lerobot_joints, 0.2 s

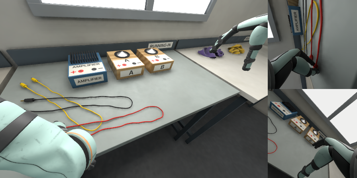R joints 22 107 48 111 144 -120 78, 430 -361 259, 0 0 -100, 100 0 0, 81, tips 13 -10 103, 18 89 104, 3 90 105. L joints 141 39 -115 138 122 -124 150, 423 165 11, 0 71 -70, -100 0 -1, 3, tips 11 -27 105, 13 -48 106, 5 -37 59. Torso joints 102. Base. Head -17 25. Camera 256 -29 361, 68 -26 -69, -28 -96 10
{"right_j1.pos": 21.5, "right_j2.pos": 107.1, "right_j3.pos": 47.6, "right_j4.pos": 111.0, "right_j5.pos": 144.2, "right_j6.pos": -120.4, "right_j7.pos": 78.3, "right_grip.pos": 100, "right_thumb_x.pos": 12.6, "right_thumb_y.pos": -10.3, "right_thumb_z.pos": 103.3, "right_index_x.pos": 17.8, "right_index_y.pos": 89.0, "right_index_z.pos": 104.3, "right_middle_x.pos": 3.4, "right_middle_y.pos": 89.6, "right_middle_z.pos": 105.3, "left_j1.pos": 141.2, "left_j2.pos": 39.2, "left_j3.pos": -114.7, "left_j4.pos": 137.9, "left_j5.pos": 121.9, "left_j6.pos": -124.4, "left_j7.pos": 149.8, "left_grip.pos": 3, "left_thumb_x.pos": 11.4, "left_thumb_y.pos": -26.8, "left_thumb_z.pos": 105.5, "left_index_x.pos": 13.2, "left_index_y.pos": -47.6, "left_index_z.pos": 106.5, "left_middle_x.pos": 5.2, "left_middle_y.pos": -36.7, "left_middle_z.pos": 58.6, "t1.pos": 102.5, "forward.pos": 0.0, "left.pos": 0.0, "turn_left.pos": 0.0, "pan.pos": -17.1, "tilt.pos": 25.2}

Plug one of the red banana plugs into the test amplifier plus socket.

{"right_j1.pos": 21.6, "right_j2.pos": 107.1, "right_j3.pos": 47.8, "right_j4.pos": 111.0, "right_j5.pos": 144.4, "right_j6.pos": -120.7, "right_j7.pos": 78.5, "right_grip.pos": 100, "right_thumb_x.pos": 12.6, "right_thumb_y.pos": -10.3, "right_thumb_z.pos": 103.3, "right_index_x.pos": 17.8, "right_index_y.pos": 89.0, "right_index_z.pos": 104.3, "right_middle_x.pos": 3.4, "right_middle_y.pos": 89.6, "right_middle_z.pos": 105.3, "left_j1.pos": 142.5, "left_j2.pos": 43.8, "left_j3.pos": -112.2, "left_j4.pos": 139.3, "left_j5.pos": 122.5, "left_j6.pos": -123.3, "left_j7.pos": 147.1, "left_grip.pos": 0, "left_thumb_x.pos": 13.0, "left_thumb_y.pos": -38.6, "left_thumb_z.pos": 102.2, "left_index_x.pos": 14.6, "left_index_y.pos": -37.6, "left_index_z.pos": 103.6, "left_middle_x.pos": 5.2, "left_middle_y.pos": -36.7, "left_middle_z.pos": 55.9, "t1.pos": 102.2, "forward.pos": -0.1, "left.pos": -0.1, "turn_left.pos": 0.0, "pan.pos": -17.1, "tilt.pos": 25.2}
